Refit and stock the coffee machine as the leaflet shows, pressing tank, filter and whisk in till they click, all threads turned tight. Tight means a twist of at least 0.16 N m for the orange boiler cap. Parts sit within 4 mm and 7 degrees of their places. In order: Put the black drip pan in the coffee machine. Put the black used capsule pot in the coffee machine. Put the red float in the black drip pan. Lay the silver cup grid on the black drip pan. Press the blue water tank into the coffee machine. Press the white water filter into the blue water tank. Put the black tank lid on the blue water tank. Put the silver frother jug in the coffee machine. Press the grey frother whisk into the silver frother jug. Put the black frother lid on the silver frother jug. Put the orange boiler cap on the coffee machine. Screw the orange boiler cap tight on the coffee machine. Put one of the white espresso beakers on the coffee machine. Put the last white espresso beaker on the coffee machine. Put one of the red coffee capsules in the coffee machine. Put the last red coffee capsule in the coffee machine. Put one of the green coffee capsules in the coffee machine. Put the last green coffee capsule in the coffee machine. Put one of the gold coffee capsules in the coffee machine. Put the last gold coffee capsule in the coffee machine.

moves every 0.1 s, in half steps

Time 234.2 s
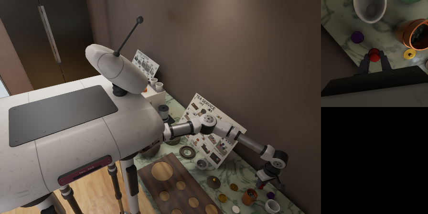C539 R645728372502600499405501470029e568664420

R458418446
R452424437
R449432433
R449444435
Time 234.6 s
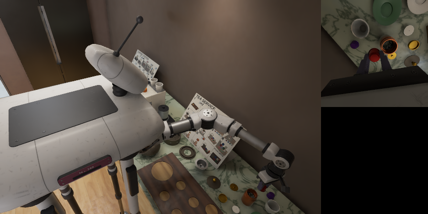C539 R635712360502600500405501470029e567654420

R455454444
R466468458
R478478472
R488488482
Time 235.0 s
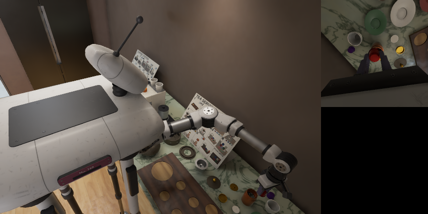C539 R628704350501600500405501470029e567650417

R494492489
R497496495
hold
hold
